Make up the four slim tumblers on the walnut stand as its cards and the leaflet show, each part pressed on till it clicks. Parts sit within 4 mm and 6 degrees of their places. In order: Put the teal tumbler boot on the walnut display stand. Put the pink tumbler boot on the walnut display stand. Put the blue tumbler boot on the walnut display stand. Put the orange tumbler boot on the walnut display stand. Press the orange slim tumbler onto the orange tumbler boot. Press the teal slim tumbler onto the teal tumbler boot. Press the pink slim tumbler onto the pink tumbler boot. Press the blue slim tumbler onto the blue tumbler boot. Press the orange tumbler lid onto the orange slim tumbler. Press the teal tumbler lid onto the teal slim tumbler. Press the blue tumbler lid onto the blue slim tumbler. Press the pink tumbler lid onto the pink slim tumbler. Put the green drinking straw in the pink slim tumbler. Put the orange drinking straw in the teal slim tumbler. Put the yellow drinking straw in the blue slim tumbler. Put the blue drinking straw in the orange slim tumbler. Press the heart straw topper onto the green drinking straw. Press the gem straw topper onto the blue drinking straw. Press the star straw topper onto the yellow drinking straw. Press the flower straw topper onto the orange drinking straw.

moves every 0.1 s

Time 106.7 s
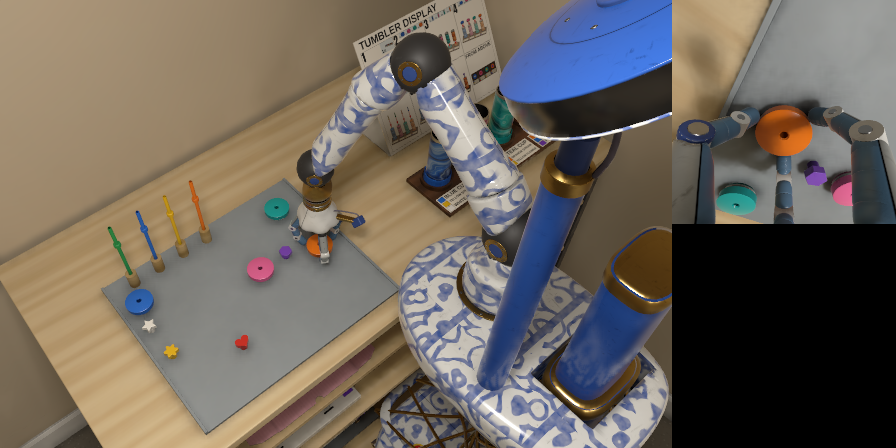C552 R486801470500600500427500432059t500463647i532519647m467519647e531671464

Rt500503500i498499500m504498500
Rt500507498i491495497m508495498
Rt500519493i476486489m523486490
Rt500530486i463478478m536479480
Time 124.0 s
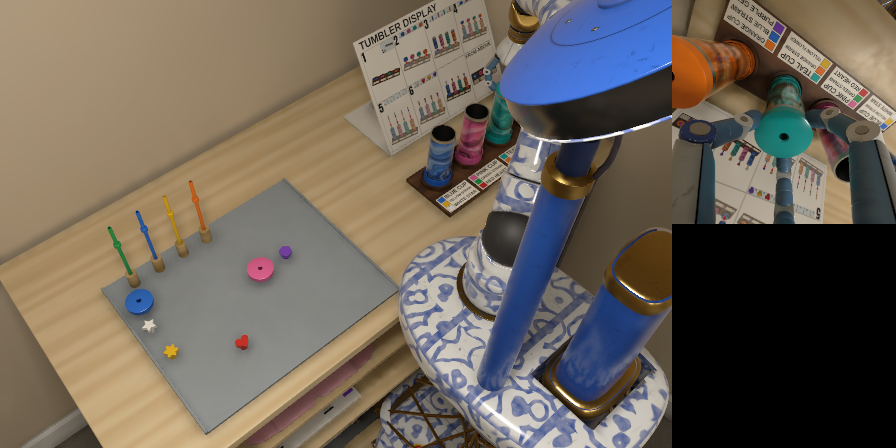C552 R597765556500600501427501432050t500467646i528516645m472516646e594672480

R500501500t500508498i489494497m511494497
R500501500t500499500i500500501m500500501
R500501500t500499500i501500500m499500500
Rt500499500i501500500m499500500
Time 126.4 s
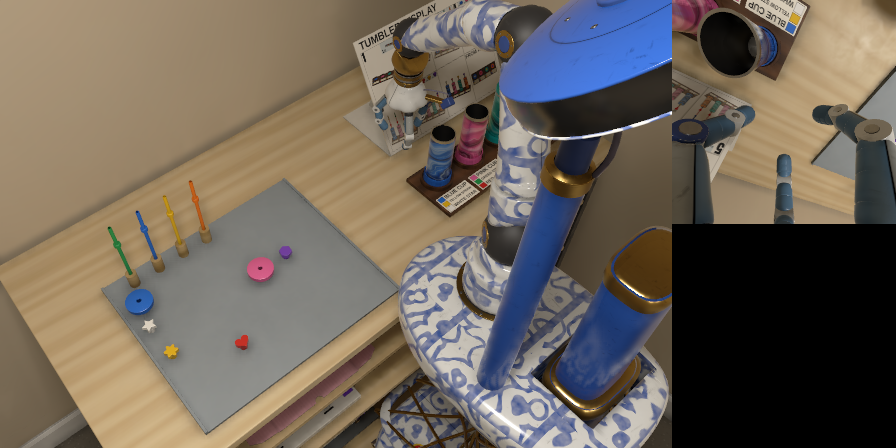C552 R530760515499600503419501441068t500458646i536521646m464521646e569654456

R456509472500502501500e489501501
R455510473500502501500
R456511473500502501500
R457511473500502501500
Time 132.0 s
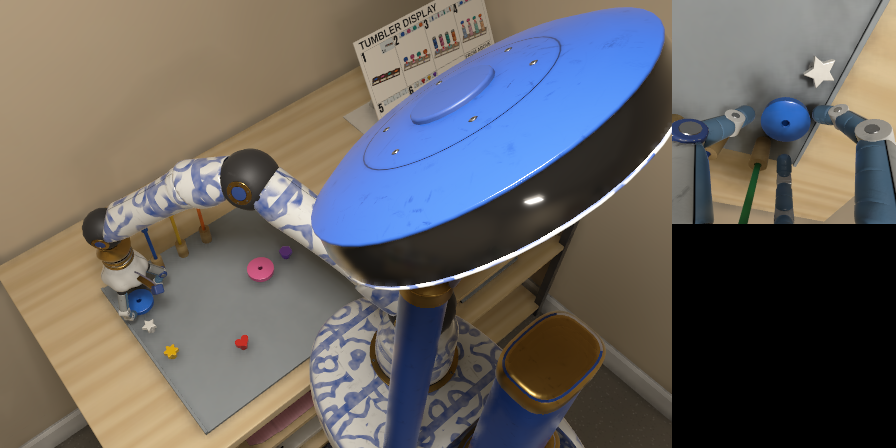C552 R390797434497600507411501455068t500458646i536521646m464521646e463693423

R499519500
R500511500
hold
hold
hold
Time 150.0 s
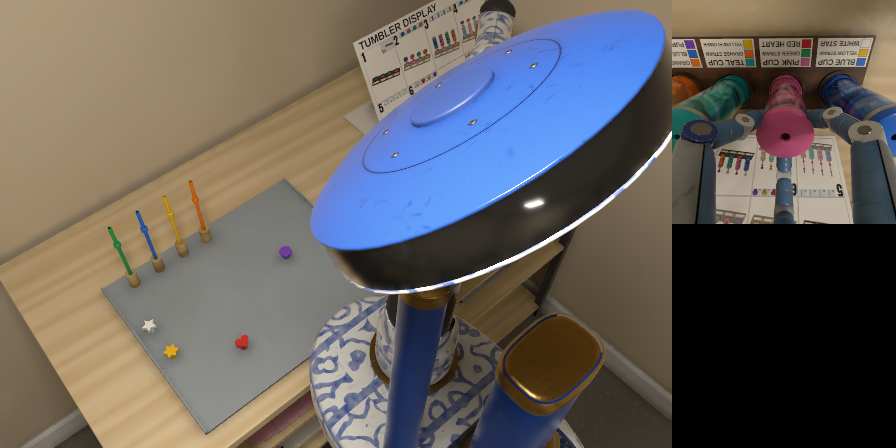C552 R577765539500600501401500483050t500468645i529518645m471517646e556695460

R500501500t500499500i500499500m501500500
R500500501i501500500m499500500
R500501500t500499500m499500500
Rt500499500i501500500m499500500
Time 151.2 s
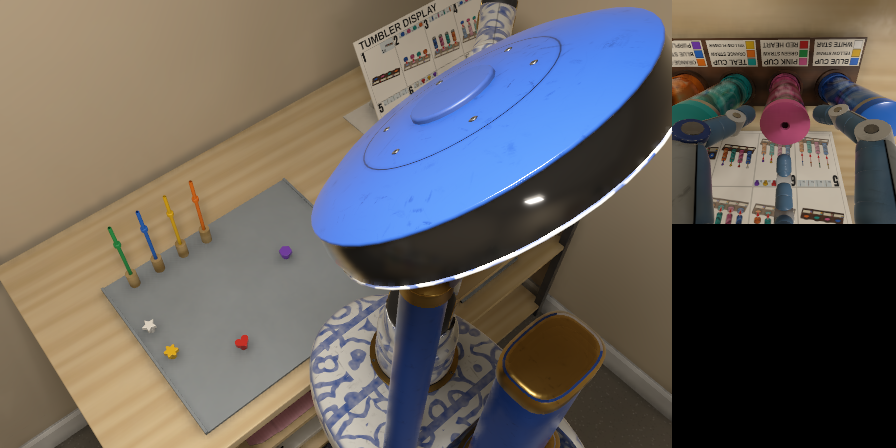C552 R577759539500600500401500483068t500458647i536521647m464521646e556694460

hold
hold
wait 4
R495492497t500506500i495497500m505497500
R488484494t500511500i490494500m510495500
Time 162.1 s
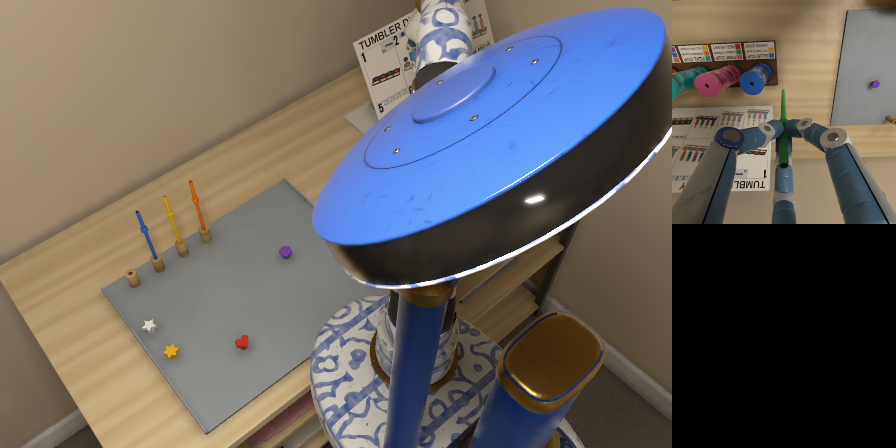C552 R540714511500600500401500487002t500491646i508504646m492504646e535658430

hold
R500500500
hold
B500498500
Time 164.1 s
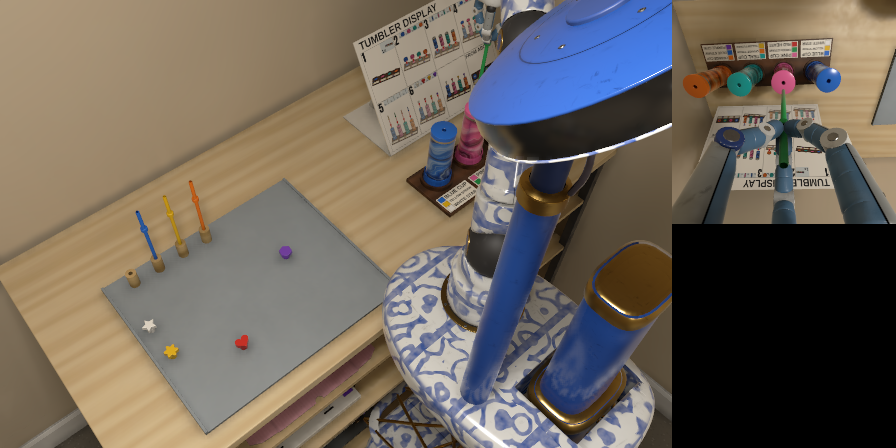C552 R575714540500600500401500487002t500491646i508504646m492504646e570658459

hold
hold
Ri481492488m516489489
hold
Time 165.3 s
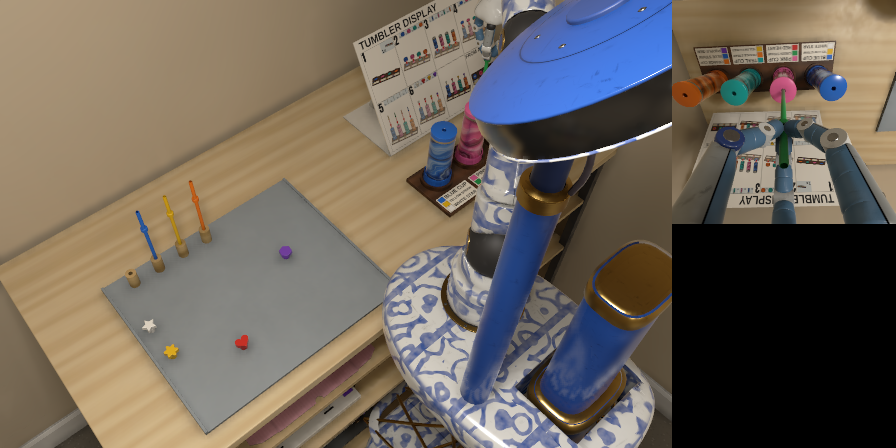C552 R577724538500600499401500487002t500491646i507504646m492504646e571657458

hold
hold
hold
hold
R500514500t500519488i475487480m523485481
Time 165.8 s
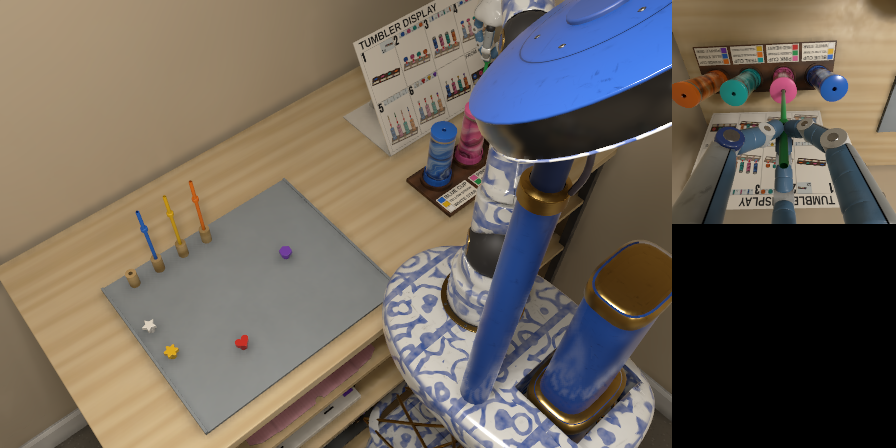C552 R577725538500600499401500487002t500491646i507504646m492504646e571657458

R500528500t500520487i474486479m525484480
R500539500t500521487i473486478m525484479
R500543500
R500545500
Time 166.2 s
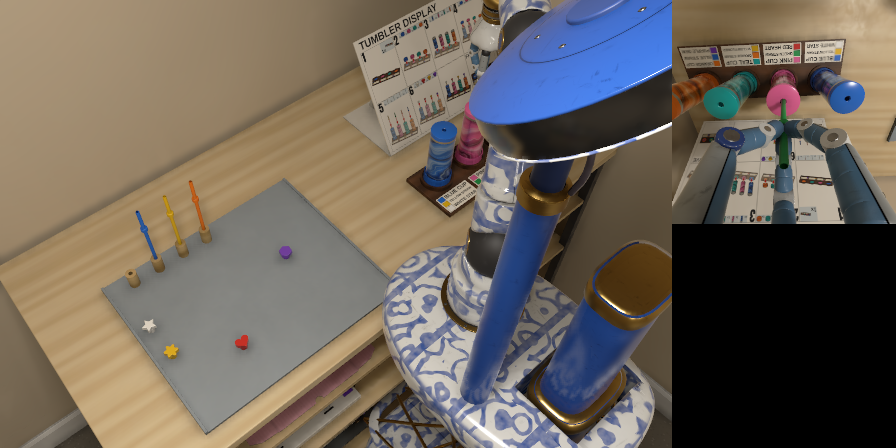C552 R577742538500600499401500487002t500491646i507504646m492504646e571659460

R500543500
R500536500
R500528500
R500520500
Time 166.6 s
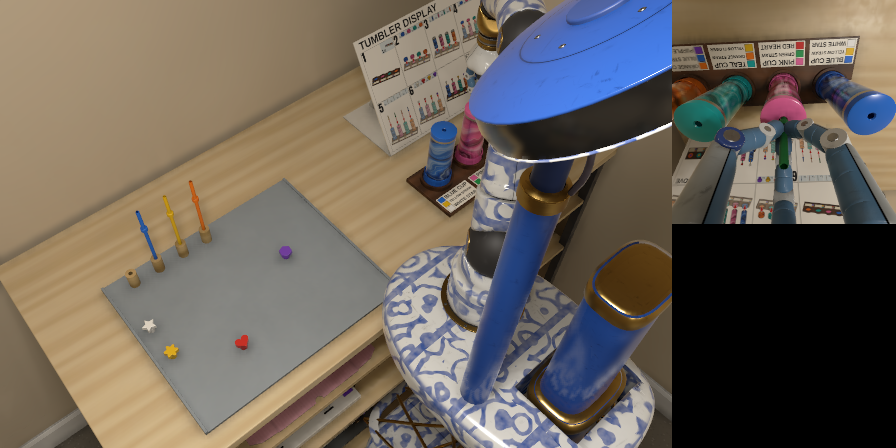C552 R577757538500600499401500487002t500491645i507504646m492504646e572661464

R500513500
R500510500
R500512500
R500512500
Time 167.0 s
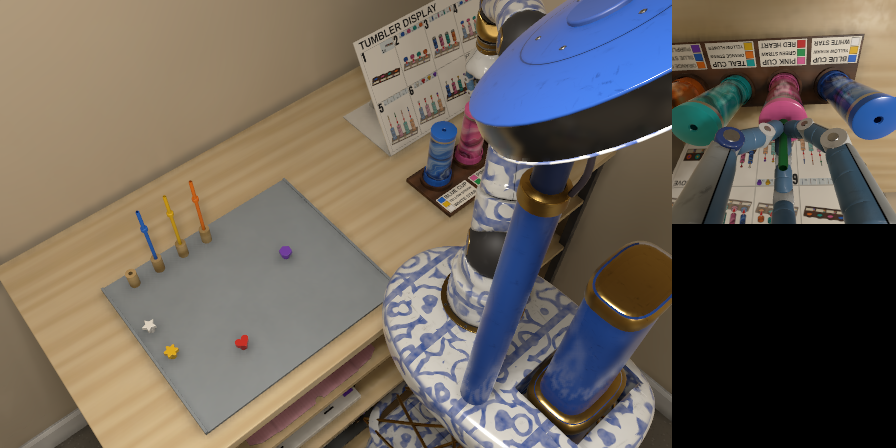C552 R576758538500600500401500487002t500491646i507504645m492504645e572662465

R500512500i475485479m526486479
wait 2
R500506500t500516491i480489486m521489486
R500501500t500506497i493496496m507496496
R500500500t500499500i500500501m499500500
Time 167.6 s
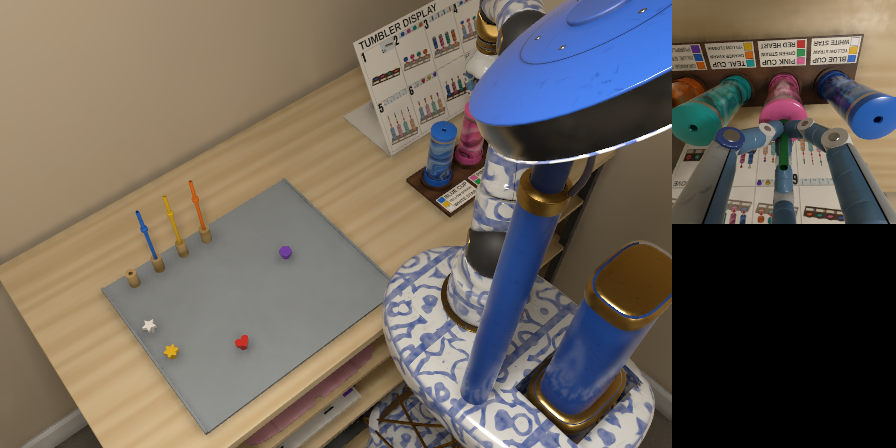C552 R576758538500600499401500487002t500491646i508504645m492504645e572662465

Rt500498500i501500500m499500500
R500501500t500498500i501500500m499500500
R500499500t500498500i502501499m498501500
R500489500t500495500i504503500m496502500
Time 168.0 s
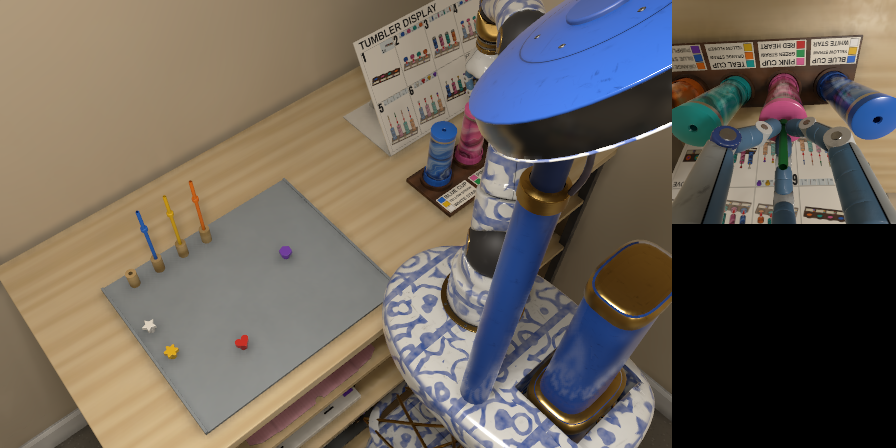C552 R576758538500600499401500487008t500487646i510505645m489505646e572662465

R500477500t500495500i506504500m495503500
R500469500i505503501
R500468500m497502501
R496473498t500499501
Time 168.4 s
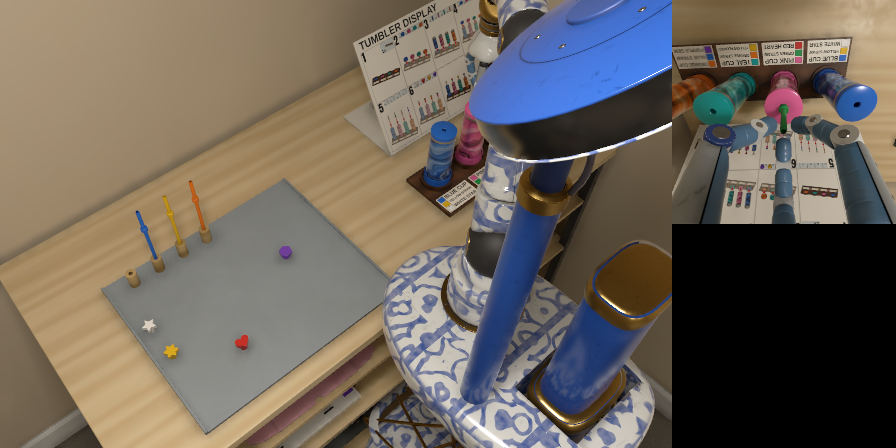C552 R576745538500600499401500487018t500483646i515509646m485508646e571659461

R491478496
R480487492
R468494488
R457500483500499500500
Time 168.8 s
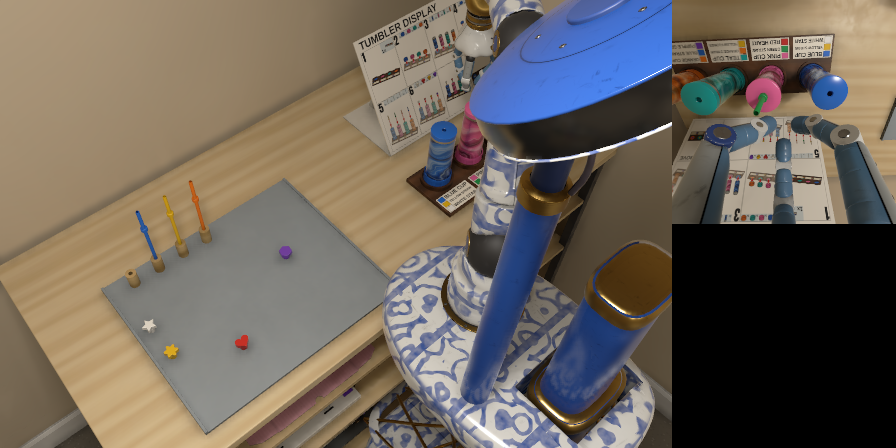C552 R566741534500600500401500487019t500482647i515509646m484508646e568657457

R451503481
R449505480
R448506480499499501500
R448504480
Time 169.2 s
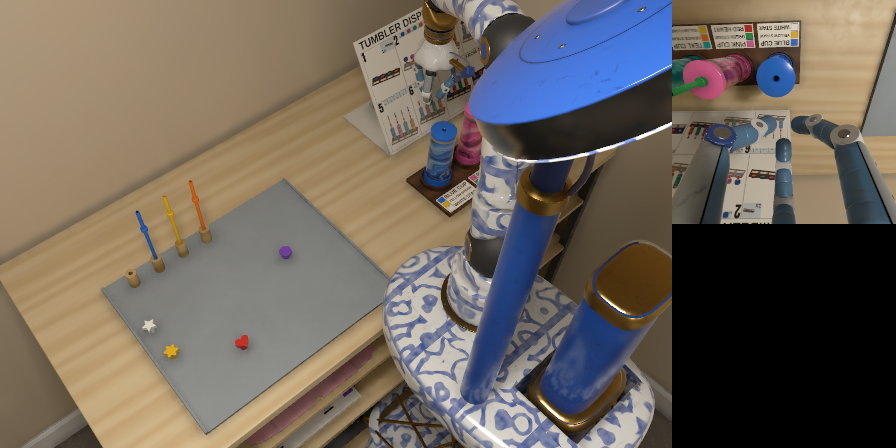C552 R544743526500600499401500485019t500482647i515509646m484508646e562654451

R448502480
R447501479500499500500
R448501480
R447501480500499501500
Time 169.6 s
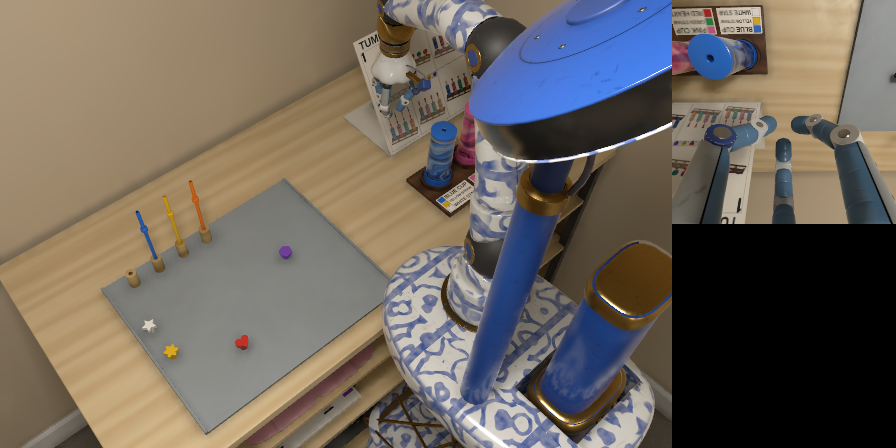C552 R522743517501600500401501485019t500482647i515509646m484508646e557653449

R447501480
R447501479500499501500
R448501479
R448502479499499500500
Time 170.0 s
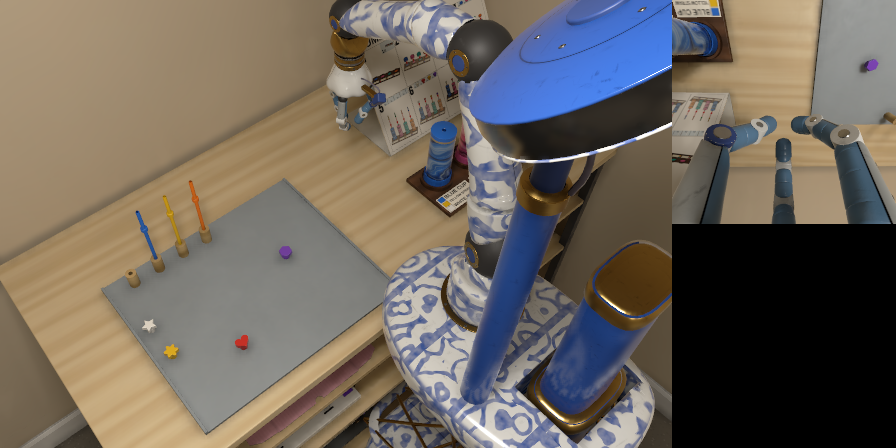C552 R500744508500600500401500483019t500482647i515509646m484508646e550655449

R448503479
R448503480500499501500
R448503480
R448503479500499501500
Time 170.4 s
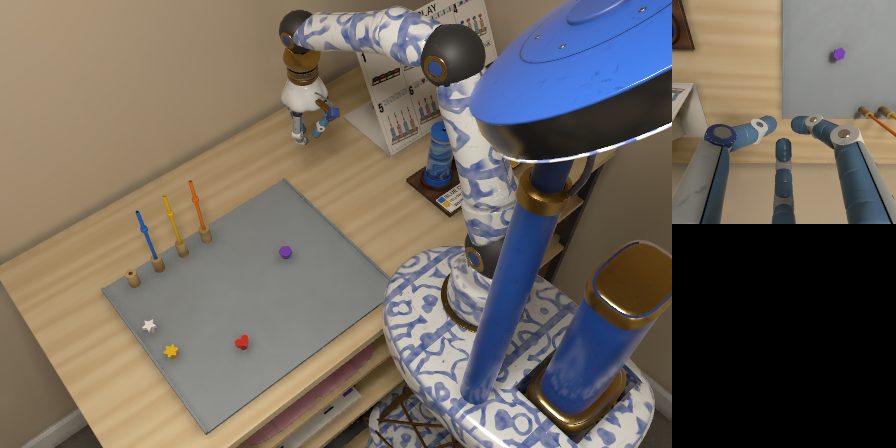C552 R478745500501600499402501482019t500482647i515509646m484508646e540658452

R448504480500499501500
R448503480
R448502480500499501500
R449501480
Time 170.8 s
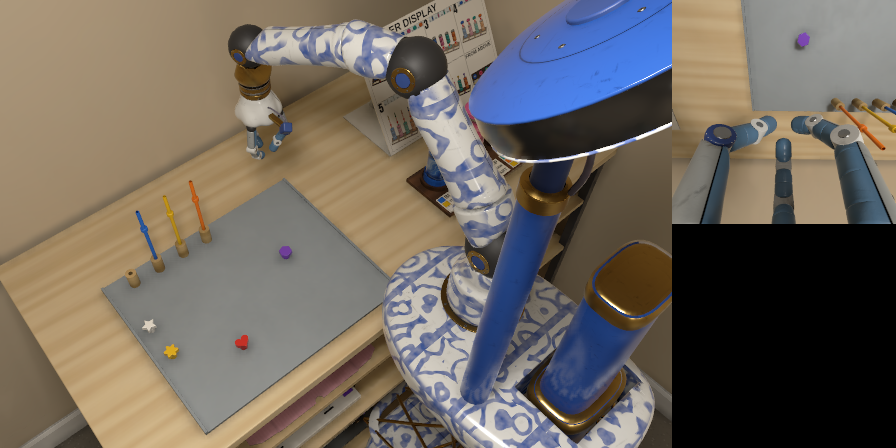C552 R455746491501600499402501481019t500482647i515509646m484508646e528665454

R448501480501499501500
R447500480501499501500
R448500480500499501500
R452501482
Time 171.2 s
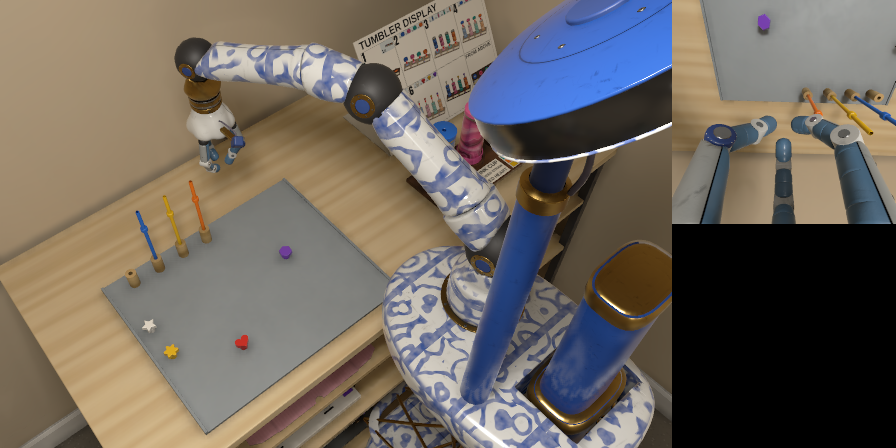C552 R433746482501600500402501480019t500482647i515509646m484508646e511677454

R457504485500499501500
R468508489
R479511493
R491507497
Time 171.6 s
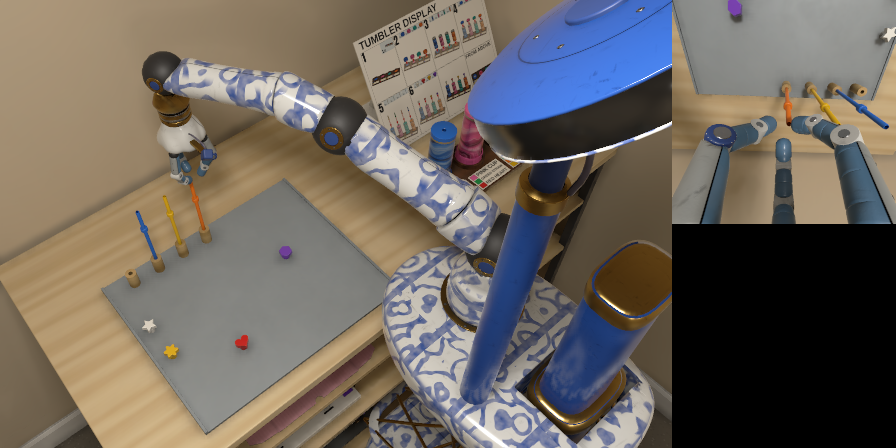C552 R421750478501600500402500479019t500482647i515509646m484508646e498692452

R497502499
hold
hold
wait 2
R500500501
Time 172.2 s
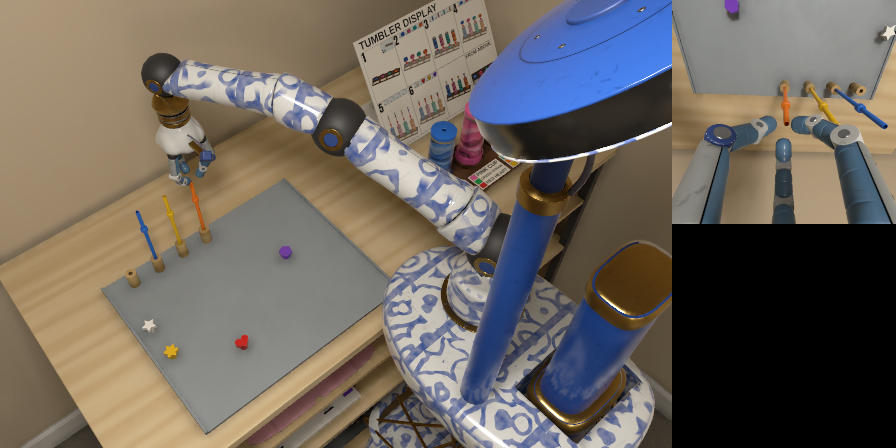C552 R421750478500600500402500479019t500482647i515509646m484508646e498693451

hold
hold
hold
R499509499
R498519498
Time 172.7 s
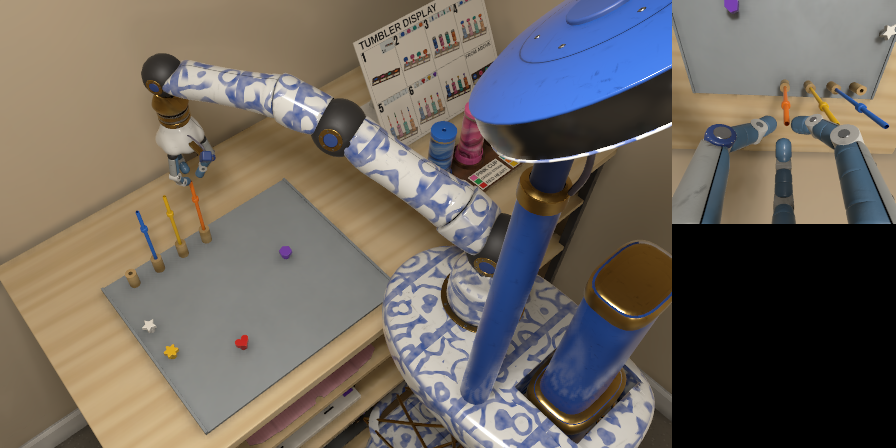C552 R421751478500600500402500479019t500482647i515509646m484508646e497693452

R498526499
R499527500
R500525500
R500520500
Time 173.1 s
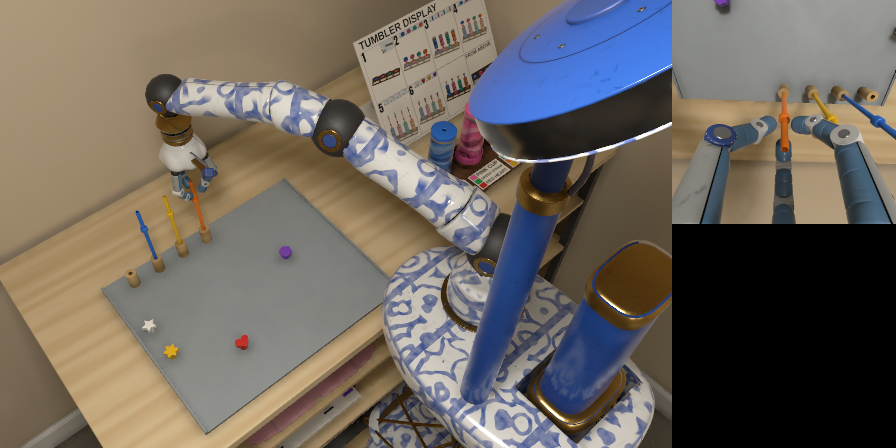C552 R420763478500600500402500479019t500482647i515509646m484508646e497695452

R500511500
hold
hold
hold
Rt500504500i499499501m502499500
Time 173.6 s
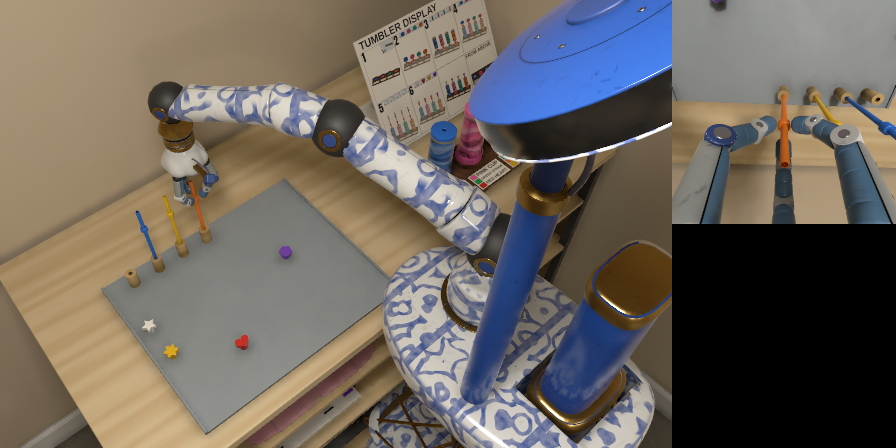C552 R420765478500600500402500479019t500482647i515509646m484508646e497695453

Rt500506500i497498501m504498500
Rt500506500i496498500m504498500
Rt500506500i495497500m505498500
Rt500506500i495497500m505498500
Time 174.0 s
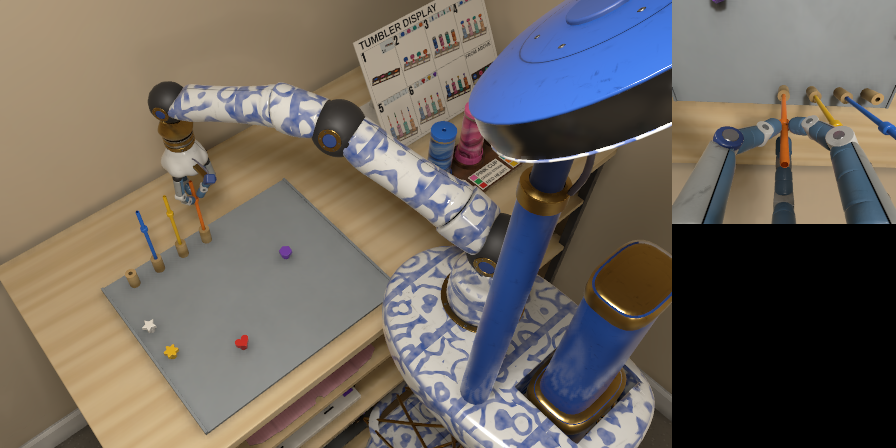C552 R420765478500600500402500479010t500489647i512507647m488506647e497695453

Rt500506500i495497500m505498500
Rt500502500i499499500m503498500
Rt500506496i492495495m507495495
Rt500511493i485491490m514491490
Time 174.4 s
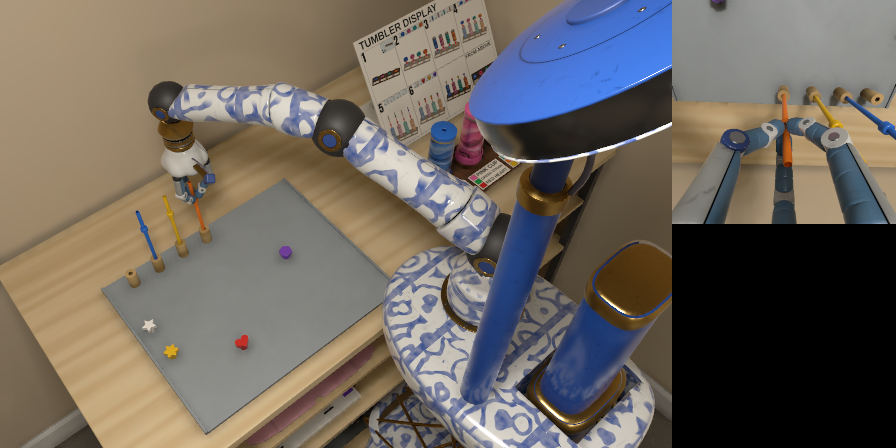C552 R420765478500600500402500479004t500492647i510505648m491505647e497695453

Rt500516490i480489485m519489486
R501498500t500515491i481490486
R501489500i481490487m518491488
R500478500t500514492
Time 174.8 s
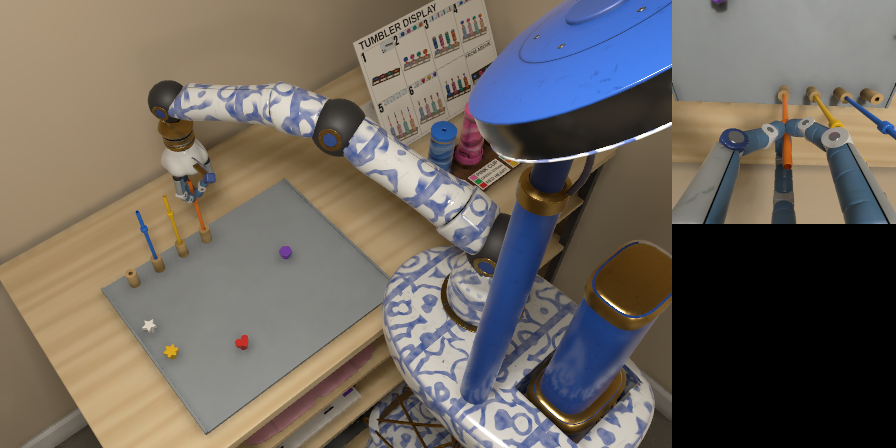C552 R420764478500600500402500479002t500494646i509505646m491504646e498694453

R500472500
R501472500
R506470503
R514469507
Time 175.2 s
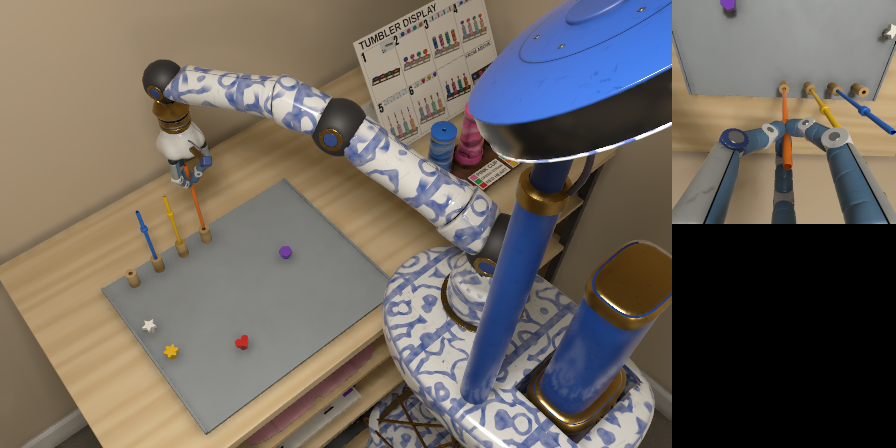C552 R421752478500600500402500479002t500494646i509505646m491505646e498692452

R526469514
R537470520
R544473524
R547477526
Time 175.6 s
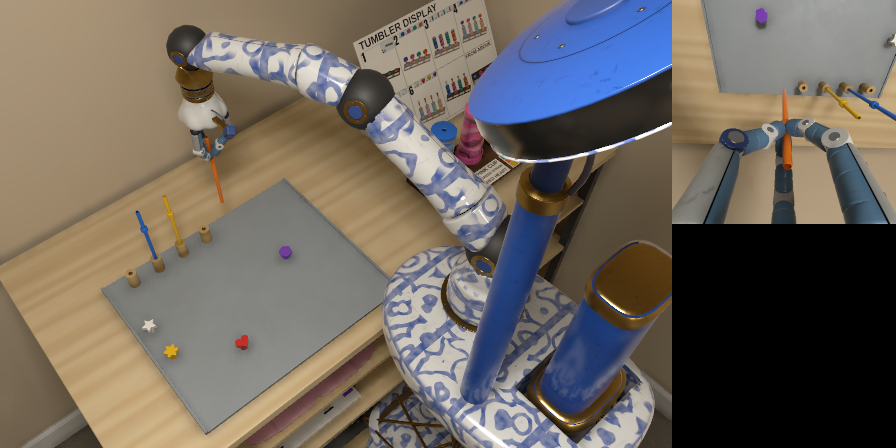C552 R435739486499600500402499479002t500494646i509505646m491505646e510678454

R547480526500500499500
R547481526
R548482527
R548483527
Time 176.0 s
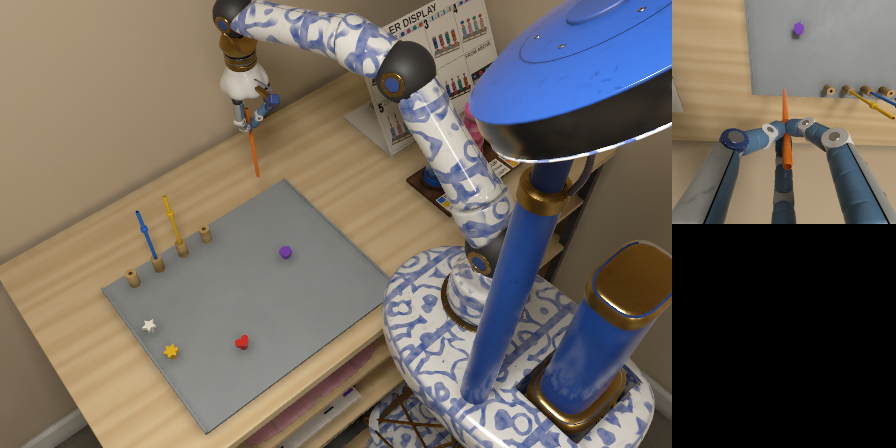C552 R455731497499600500402499479002t500494646i509505646m491505646e525667456

R548485527
R549485526
R549486526
R550488526501500499500i484491489m516491489
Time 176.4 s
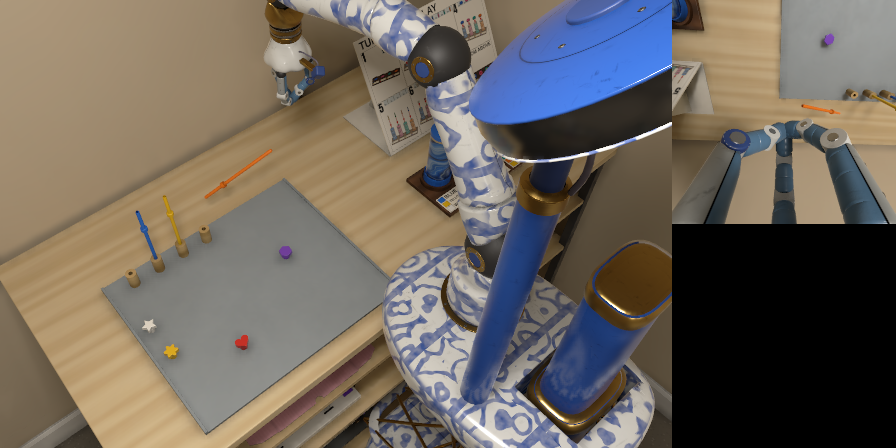C552 R475725509499600500402499479000t500496645i506504645m494504645e537661455

R550490525t500498502i501500502m499500502
R551491524t500500502i498499502m501499502
R552492523i497498501m503498501
R553494523t500502499i496498498m503498498
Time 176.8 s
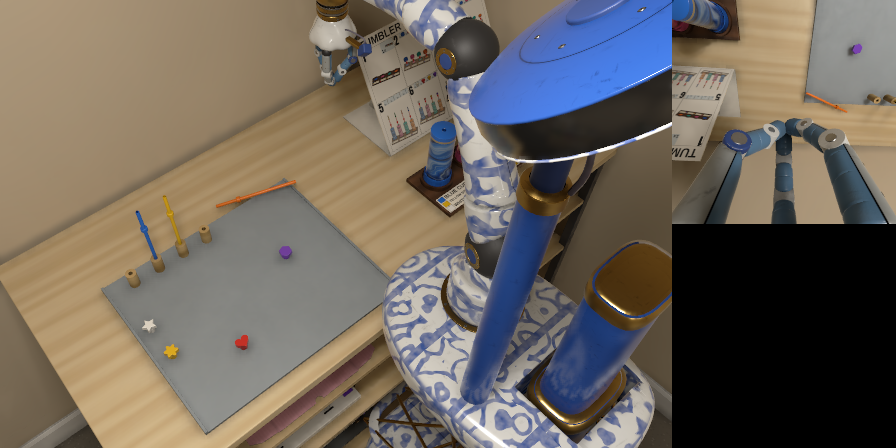C552 R497721519500600501402500479000t500494648i508504648m492505648e547657454

R552497522t500506497i493496496m507496496
R543498517i493496496
R523499508t500505498
hold
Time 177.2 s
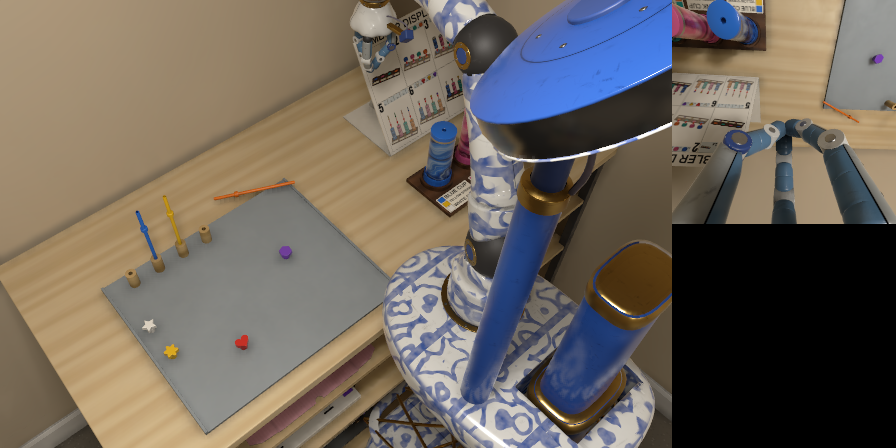C552 R514720526499600500402500479000t500495647i507504647m493504647e553656454

hold
R500500500500500500500
Ri494497497m506497497
hold
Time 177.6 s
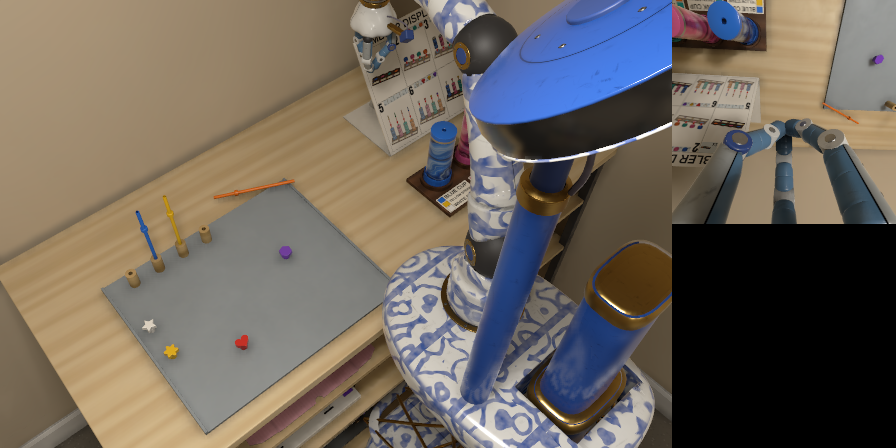C552 R514720526500600500402500479000t500495647i507504648m493504647e553656454

hold
Rt500503498
Rt500494502i503502501m497502501
Rt500471507i524514507m476514507
Rt500442505i542525506m457525506
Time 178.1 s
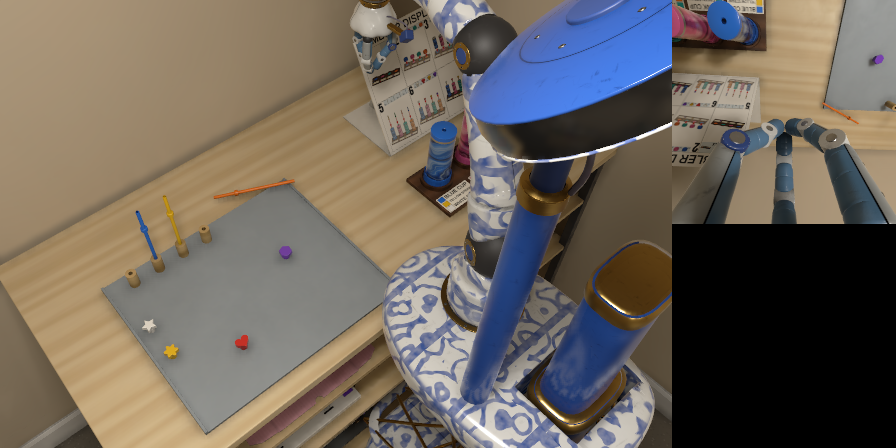C552 R514720526500600500402500479013t500486650i512508650m488508649e553656454

Rt500437499i551530500m447531500
Rt500453493i540523495m461523495
Rt500478494i527515493m474515493
Rt500490496i515508494m487507494
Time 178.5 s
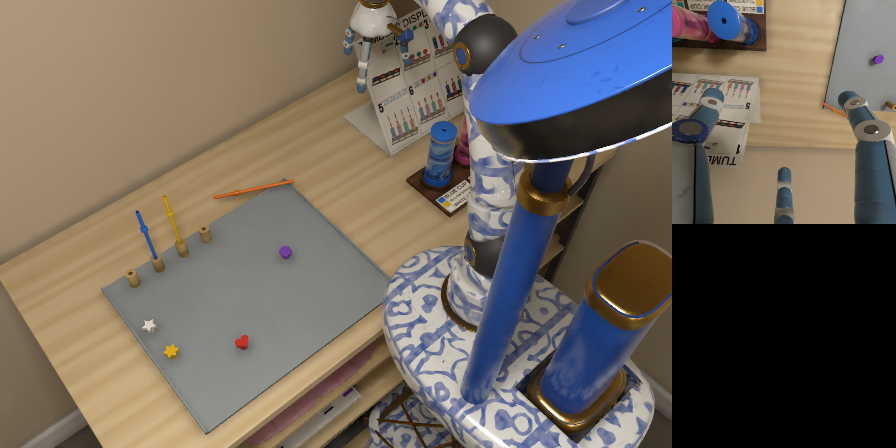C552 R514720526500600500402500479135t500422648i564537650m436537650e553656454

hold
Rm497501498
hold
R500499500t500504500i498499500m502499500
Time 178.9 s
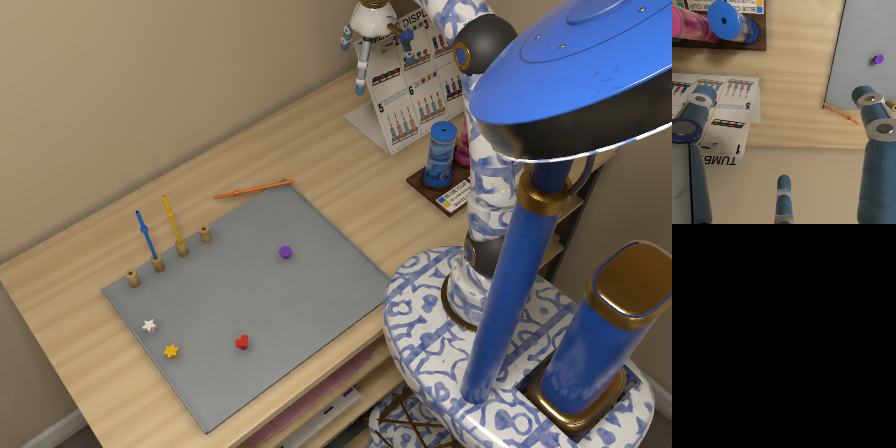C552 R514720526500600500402500479142t500418647i571541646m430541646e553656454

R496495501t500511500i493496500m507496500
R491491502500501500500t500512500i490494500m511494500
R481497505500506500500t500510500i490494500m510494500
R472507507500511500500t500507500i490494500m510494500
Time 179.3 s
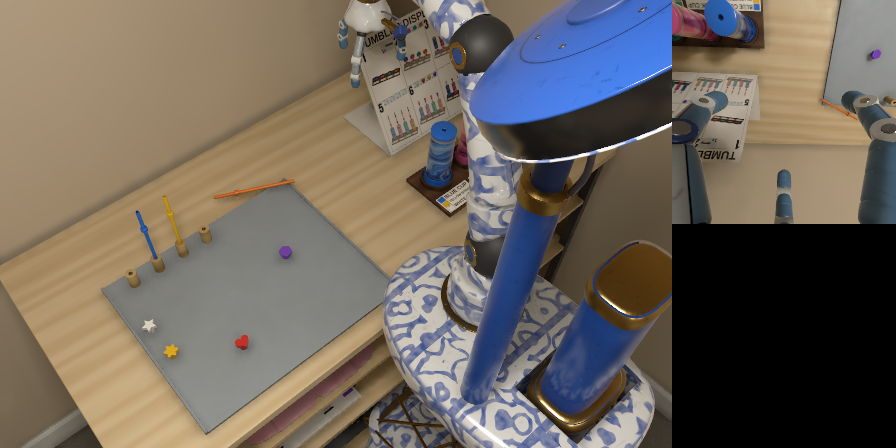C552 R510718527500600500402500483124t500431647i561535647m440535647e551658456

R465516510500516500500t500505500i490494500m510494500
R460519511500518501500t500505500i490494500m510494500
R458518513500519501500t500506500i490494500m510494500
R457516513500519501500t500507500i490494500m510494500
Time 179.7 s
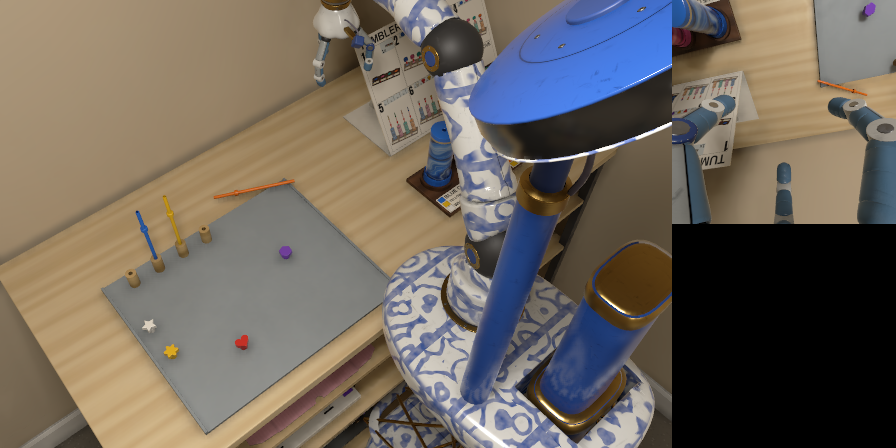C552 R494725531500600500400500507101t500438647i549528647m452528647e541666465

R456516512500520501500t500508500i490494500m510494500
R456517511500520501500t500508500i490494497m510494496
R458520508501519500500t500509500i490494493m510494492
R460525504501519500500t500509500i490494489m511494488
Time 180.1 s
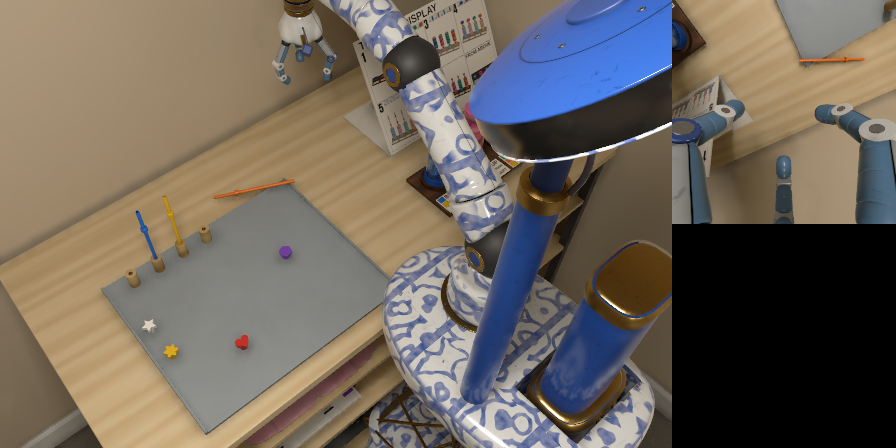C552 R475733536500600500407500536074t500448647i536521644m465520643e526681473

R464531498500519501500t500509500i489494489m510494490
R469534492500519501500t500511493i490495492m510495493
R472535488501519501500t500512489i491495496m509495497
R473537485501519501500t500512487i492495499m506497499
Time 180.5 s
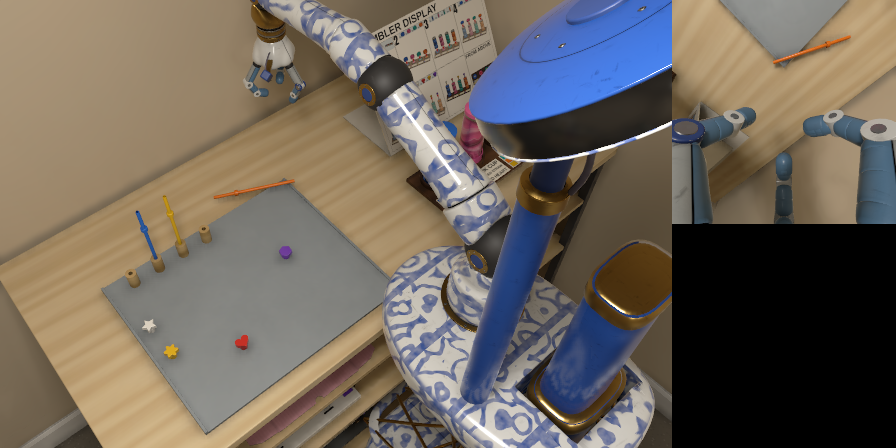C552 R462747533500600500420500561046t500462641i524514633m477514633e517690474

R475538483500519501500t500511492i495497500m505497500
R477537482500519500500t500508496i496497500m504498500
R478537482500519500500t500506499
R479538482500519501500t500505499i498499500
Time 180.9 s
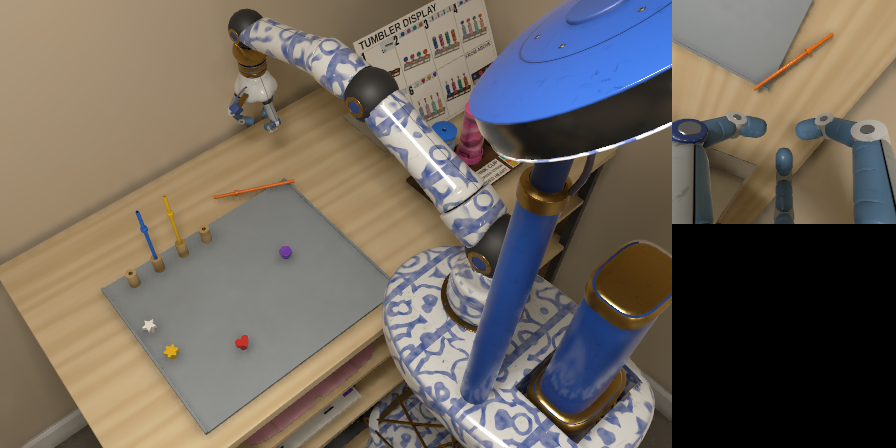C552 R451763525501600500441500580030t500473633i518510633m482511633e511693471

R480540482500519501500t500505500
R482539483500519501500t500503499i499500499m501499499
R484542484500519500500t500505498i494497497m506496497
R486543486500518500500t500500499i499500500m500499500
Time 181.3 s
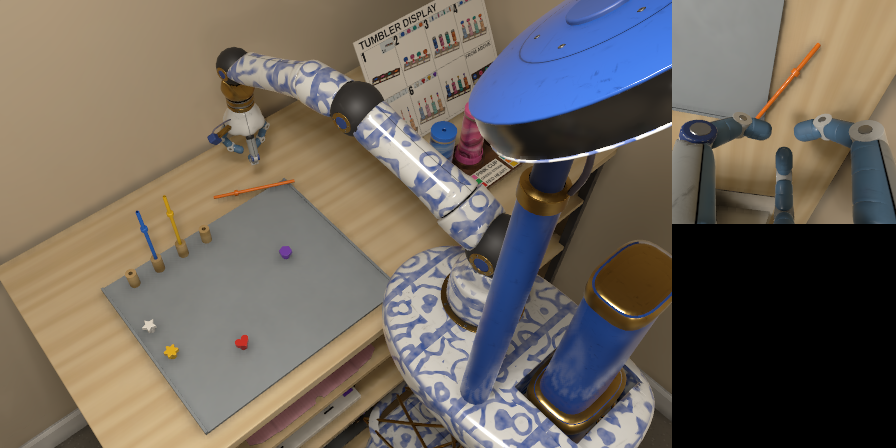C552 R444780518501600500466500594024t500478632i516509632m484509632e505699468

R490539491500514501500t500504499i495497498m505497498
R495532495500509501500t500500501i503501501m497502501
R499518498t500501501m497502501
R499507499
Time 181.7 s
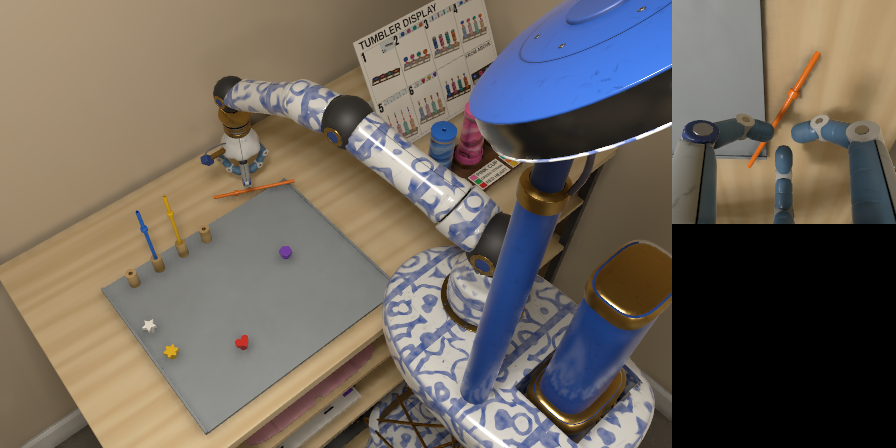C552 R441794515500600500480500598021t500480632i516509632m484509632e502706467

hold
hold
R500509501
R500519501
